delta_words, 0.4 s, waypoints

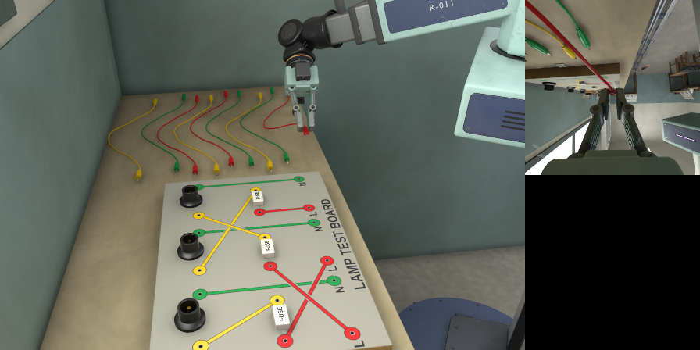R 85 463 942, 4 58 -82, 100 0 5, 10. Base. Camera 528, -1 53 85, 100 2 0

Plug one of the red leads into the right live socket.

R left 52 up 33 near 73 tipaway 26 tipleft 1 close 10
